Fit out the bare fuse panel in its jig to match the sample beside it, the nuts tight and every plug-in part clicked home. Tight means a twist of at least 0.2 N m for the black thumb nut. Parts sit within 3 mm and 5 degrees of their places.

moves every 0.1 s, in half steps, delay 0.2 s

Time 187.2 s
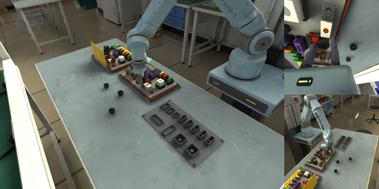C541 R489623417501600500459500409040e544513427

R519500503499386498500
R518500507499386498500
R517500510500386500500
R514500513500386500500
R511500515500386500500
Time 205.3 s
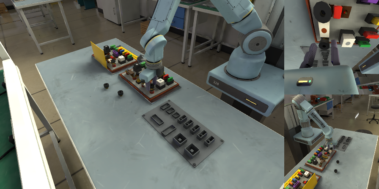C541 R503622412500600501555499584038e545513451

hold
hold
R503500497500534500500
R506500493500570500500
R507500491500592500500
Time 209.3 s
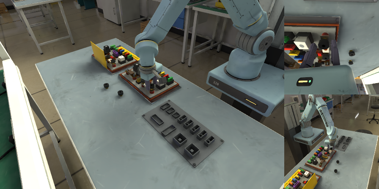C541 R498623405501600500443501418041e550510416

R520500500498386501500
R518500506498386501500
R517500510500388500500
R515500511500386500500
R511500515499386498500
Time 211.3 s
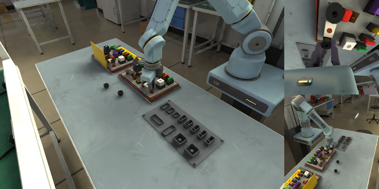C541 R502622411500600501545499589025e544514452

R505500491500602500500
R503500488501606502500
R502500488501610502500
R499500487500610500500
R495500489500612500500
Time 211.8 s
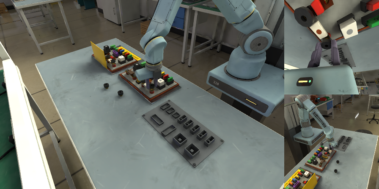C541 R504623409501600501597499524025e546511442

R494500490501614502500
R492500490501612502500
R489500494503612501500e504500464
R488500497503612501500e504502464
R487500499501612502500
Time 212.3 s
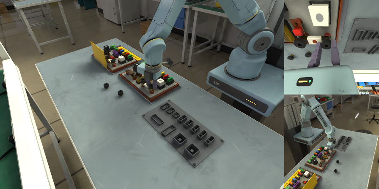C541 R503623406501600500568499427025e549509430

R487500501503610501500
R489500505502610499500
R488500507500612500500
R490500508502612499500
R492500512502612499500
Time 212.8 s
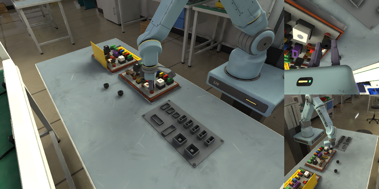C541 R499623405501600500468500405025e550509421

R495500513502612499500
R497500514502612499500
R500500515502612499500
R502500514502612499500
R505500513502610499500e509508464
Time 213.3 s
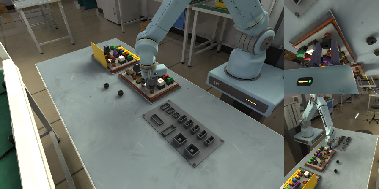C541 R497623408501600499402501482025e552511410

R507500512502612499500e510508463
R508500510502600499500
R508500508502586499515
R505500507502554499500
R500500506500514500500
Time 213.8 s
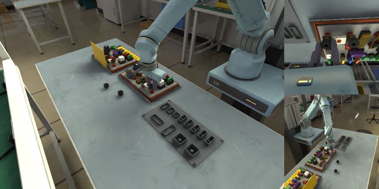C541 R498623411500600500435501576025e555513400

R493500505500472500500
R490500502500438500500
R487502495500412500500
R488500488500398500500
R491500484500392500500
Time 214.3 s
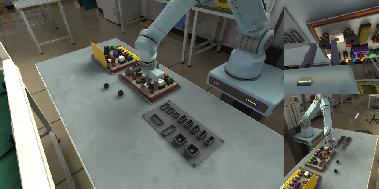C541 R498623412501600500435500576040e554513400

R495500483499390498500
R499500481499390498500
R503500481500390500500
R506500484500392500500e492492538
R509500485499392498500
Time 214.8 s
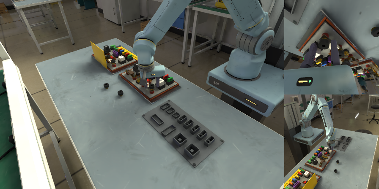C541 R496623408501600500401501484040e551512409

R512500488499392498500
R517500489500390500500
R517500493498392501500
R518500497499392498500
R518500501500392500500
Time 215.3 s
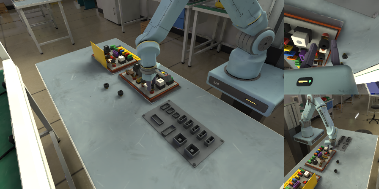C541 R499623404501600501464501407040e550510419

R518500506500390500500
R515500511500390500500
R514500512499390498500
R512500512499392498500
R509500516500392500500
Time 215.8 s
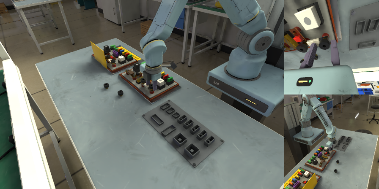C541 R503623405501600501563500423040e549509429

R505500517500390500500
R501500519499390498500e490510554
R497500519499394498500e488514555
R492500516498394501500
R490500513498394501500
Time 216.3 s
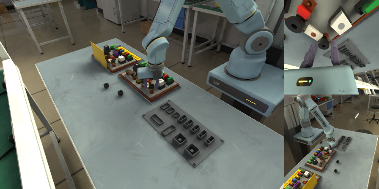C541 R505623409501600501599499516040e547510441

R488500512499396498500
R486500508499404498500
R486502504500414500460
R490502498500442500500
R495500493500476500500
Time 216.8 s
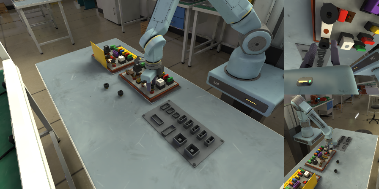C541 R502623413501600500541499591040e544515453

R498500494
hold
hold
R504500498500534500500
R507500497500570500500
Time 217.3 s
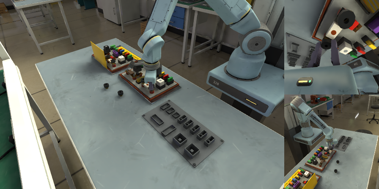C541 R501623412500600500515500599025e542516455

R508500494500590500500
R508500492500600500500
R507500491500606500500e511486465
R504500490501608502500e510488463
R502500488503608501500
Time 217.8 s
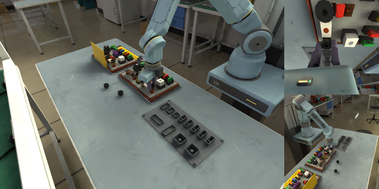C541 R503623411501600500571499570025e544513448

R500500489502612499500
R497500488500612500500
R495500489501612502500
R492500490501610502500
R491500493500612500500
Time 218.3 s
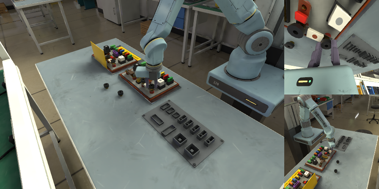C541 R503623408501600500596499473025e547510437

R490500496502612499500
R488500497502612499500
R487500501503610501500
R488500503503610501500
R489500505503610501500
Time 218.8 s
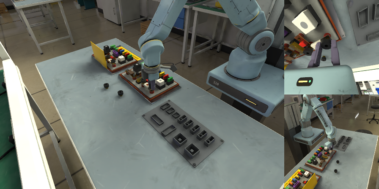C541 R501623405502600500522499402025e549509426

R490500506502612499500e504504468
R491500510502612499500
R494500511502612499500
R497500512502610499500
R499500513502612499500
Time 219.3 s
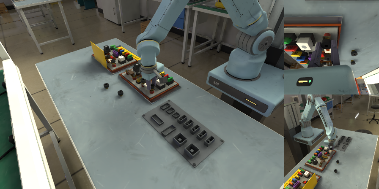C541 R498623406501600500425500434025e551510416

R502500514502612499500
R504500514502610499500
R505500511502602499500
R506500510500590500516
R503500507500556500500
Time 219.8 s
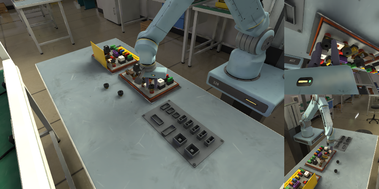C541 R497623410501600500406501534025e553512405

R499498507
R492500501502474499500e492498516
R488502498500438500500e486496530
R488500492500410500500e489494535
R493500483500392500500
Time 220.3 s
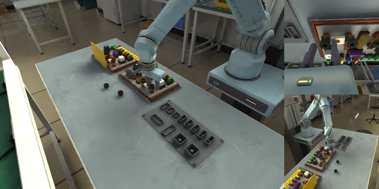C541 R497623411501600500424500565041e554513402

R497500482499388498500
R501500482499386498500
R506500482500386500500
R510500483500384500500
R511500485499386498500
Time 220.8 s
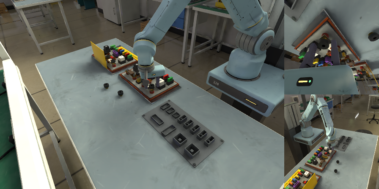C541 R496623408501600500404501473041e551512411

R514500487499386498500
R518500492498386501500
R520500496498388501500
R518500501500386500500
R518500506501386497500
